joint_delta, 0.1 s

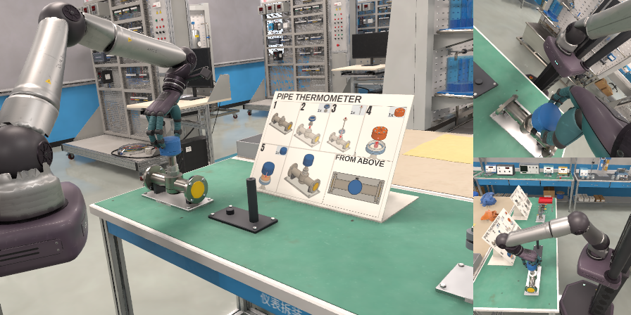R joints -64 47 -39 70 23 109 170, 391 299 971, 0 -1 -100, -81 -58 0, 52, tips 14 13 124, 24 80 125, 6 80 125, -10 43 56, -22 42 51. Torso joints 633. Base. Camera 190 -858 1214, 31 92 -26, 94 -34 -8

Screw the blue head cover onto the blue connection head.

R504501498499510506513485t505518498i498490499m500491498r500500500l500500500 B500500500
